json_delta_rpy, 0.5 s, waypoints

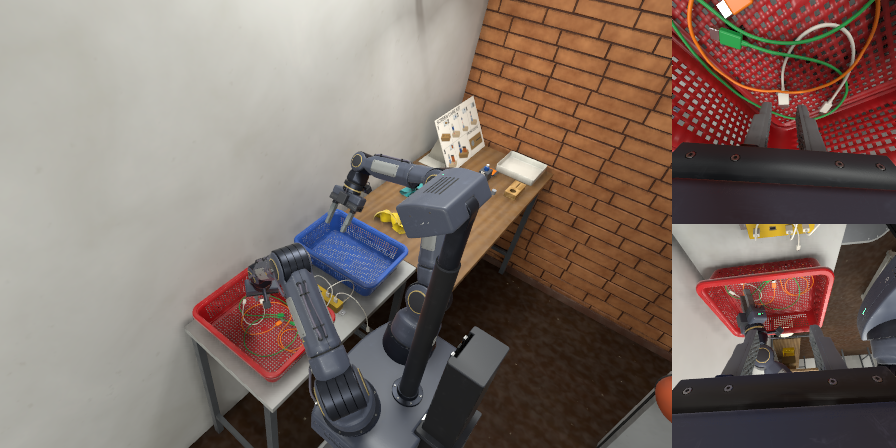R 454 -235 1151, 0 56 -83, -100 0 0, 56. L 589 -5 862, 25 -18 -95, 60 80 1, 27. Base. Camera -246 674 2157, 46 -60 -66, -76 -65 6

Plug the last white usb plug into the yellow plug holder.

{"right": {"position": {"x": 0.2, "y": 0.2, "z": -0.1}}, "left": {"position": {"x": 6.5, "y": -4.8, "z": 2.9}, "rotation": {"roll": -1.4, "pitch": -1.4, "yaw": 1.7}}, "base": {"forward": -0.1, "left": 0.0, "turn_left": 0.0}}
